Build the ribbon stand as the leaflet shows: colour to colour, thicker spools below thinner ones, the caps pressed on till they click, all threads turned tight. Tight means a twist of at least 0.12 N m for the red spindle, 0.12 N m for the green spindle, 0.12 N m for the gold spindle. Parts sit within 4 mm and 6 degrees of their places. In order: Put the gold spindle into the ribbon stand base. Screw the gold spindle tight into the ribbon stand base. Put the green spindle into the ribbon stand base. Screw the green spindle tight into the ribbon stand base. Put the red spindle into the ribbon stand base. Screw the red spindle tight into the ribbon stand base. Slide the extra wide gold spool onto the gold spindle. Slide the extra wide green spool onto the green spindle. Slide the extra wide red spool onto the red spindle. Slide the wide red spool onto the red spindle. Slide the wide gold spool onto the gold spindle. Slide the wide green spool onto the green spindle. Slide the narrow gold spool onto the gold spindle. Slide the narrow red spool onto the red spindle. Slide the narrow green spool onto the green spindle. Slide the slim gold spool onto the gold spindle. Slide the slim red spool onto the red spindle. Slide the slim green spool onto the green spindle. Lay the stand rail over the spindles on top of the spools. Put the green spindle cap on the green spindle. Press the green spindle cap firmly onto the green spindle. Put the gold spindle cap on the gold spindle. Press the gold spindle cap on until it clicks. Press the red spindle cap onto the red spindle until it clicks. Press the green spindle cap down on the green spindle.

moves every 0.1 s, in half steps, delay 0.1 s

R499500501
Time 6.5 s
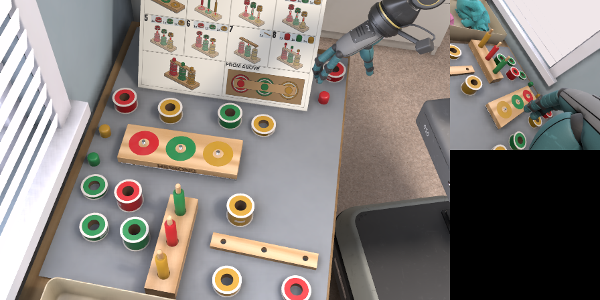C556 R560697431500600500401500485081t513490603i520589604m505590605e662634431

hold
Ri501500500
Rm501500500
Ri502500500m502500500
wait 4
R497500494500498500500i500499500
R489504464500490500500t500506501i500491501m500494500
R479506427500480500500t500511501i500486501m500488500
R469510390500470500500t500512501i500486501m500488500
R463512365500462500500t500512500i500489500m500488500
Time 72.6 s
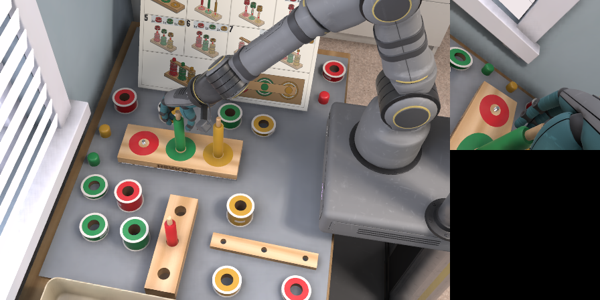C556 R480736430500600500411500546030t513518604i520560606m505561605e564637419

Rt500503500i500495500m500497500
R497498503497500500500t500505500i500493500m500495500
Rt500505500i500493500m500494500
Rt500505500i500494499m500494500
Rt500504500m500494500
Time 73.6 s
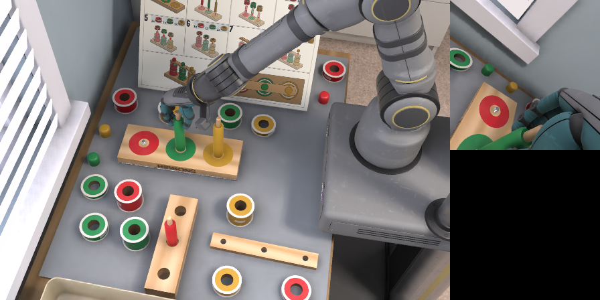C556 R480736430500600499412501547016t513524604i520552606m505552605e563637419

R499498501501600499500t501513496i498491497m500494498
R499498501501624499500i498491497
R500498503501638499500t503513496e426542479
R501498501501644499500
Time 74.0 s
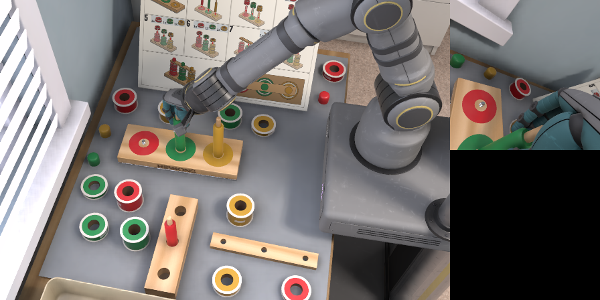C556 R480736430500600499451501587015t511524604i520551605m505552605e555642415

R501498501501646499500
R500498500501646499500
R500498500501644499500t505514496
R500498500500642500500
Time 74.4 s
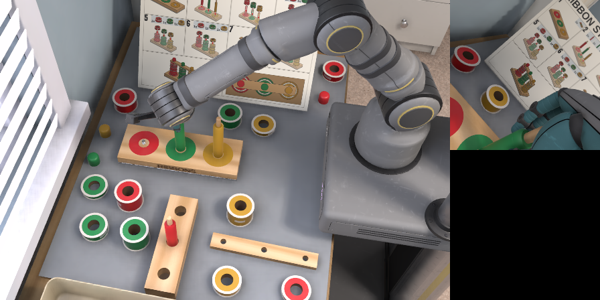C556 R480736430500600499521501598015t511524604i520550605m505551605e545649413

R500498500500630500500
R500498500499612499500
R499498501499576499500
R499498501
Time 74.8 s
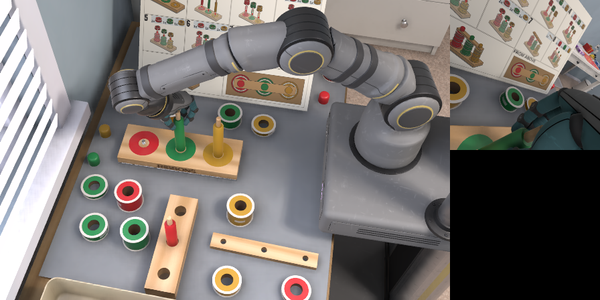C556 R480736430500600500586500551015t512524604i520551606m505552605e532663415

hold
hold
hold
R499500501t503510497i499493498m500496498
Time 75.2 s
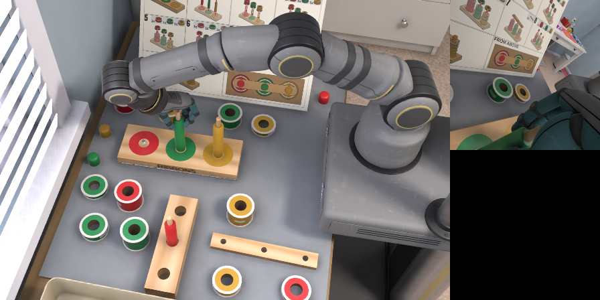C556 R480736430500600500591500541016t512524604i521552606m505553605e532665416

Rt501503499i500498499m500499499
Rt500499500i500501500m500501500
R499498501500496500500i500501500m500501500
R499498501500468500500t500498500i499502500m500502500
R499498501500434500500t500497500i499502500m500502500e525464488
R501498501500398500500t500494500i500507499m500506500
R501498501500376500500t500496500i500508499m500507500
